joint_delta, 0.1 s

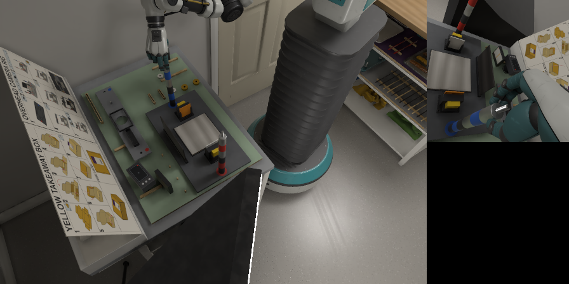R joints 45 28 77 52 -98 -43, 577 -355 1072, 0 0 -100, 69 72 0, 18, tips 14 30 124, 24 64 125, 6 63 124, -10 40 60, -21 39 54. Torso joints 447. Base. Camera 1094 392 1948, -38 -37 -85, -69 73 -1

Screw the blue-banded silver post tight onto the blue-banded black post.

R421476630336565788485t502511497i499494498m500497499r500500499l500501498 B500500500
